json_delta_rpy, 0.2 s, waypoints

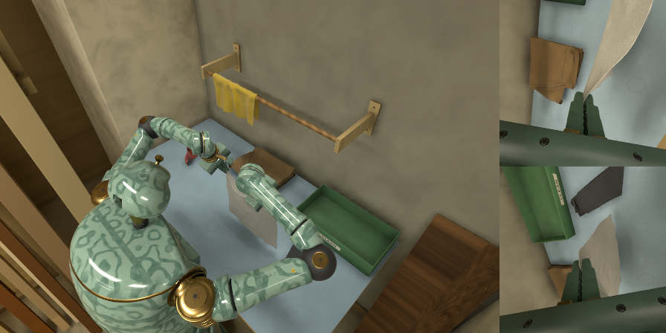R 449 -120 331, 42 0 -91, -91 1 -42, 2. L 450 119 330, 42 0 -91, -91 0 -42, 2. Base. Camera -45 -548 1158, 49 52 -70, 71 -70 -2

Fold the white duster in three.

{"right": {"rotation": {"roll": 0.0, "pitch": 0.1, "yaw": 0.0}, "grip": 0.00}, "left": {"position": {"x": 0.0, "y": 0.1, "z": 0.0}, "rotation": {"roll": 0.0, "pitch": 0.1, "yaw": 0.0}, "grip": 0.00}, "base": {"forward": 0.0, "left": -0.3, "turn_left": 0.0}}
